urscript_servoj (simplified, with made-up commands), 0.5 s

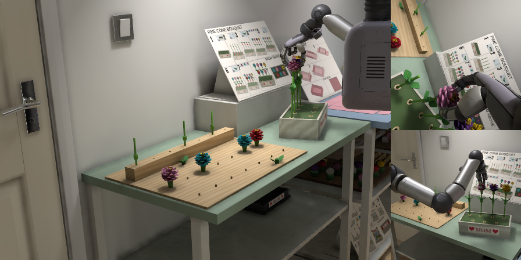R joints 148 116 65 101 -105 -84 -20, 362 -525 1022, 1 -15 -99, 100 5 1, 45, tips 13 8 105, 20 66 106, 5 65 106, -8 35 49. Torso joints 767. Base. Camera -15 1337 1311, 37 -89 -27, -93 -38 -5
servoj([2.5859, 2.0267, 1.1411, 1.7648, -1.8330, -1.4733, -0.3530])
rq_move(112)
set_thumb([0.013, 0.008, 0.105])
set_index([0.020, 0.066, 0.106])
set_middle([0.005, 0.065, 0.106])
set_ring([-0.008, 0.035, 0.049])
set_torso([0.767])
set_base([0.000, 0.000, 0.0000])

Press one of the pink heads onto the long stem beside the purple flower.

servoj([2.5861, 2.0274, 1.1410, 1.7651, -1.8332, -1.4720, -0.3534])
rq_move(78)
set_thumb([0.013, 0.002, 0.105])
set_index([0.020, 0.073, 0.106])
set_middle([0.005, 0.072, 0.106])
set_ring([-0.008, 0.036, 0.048])
set_base([0.000, 0.000, 0.0001])
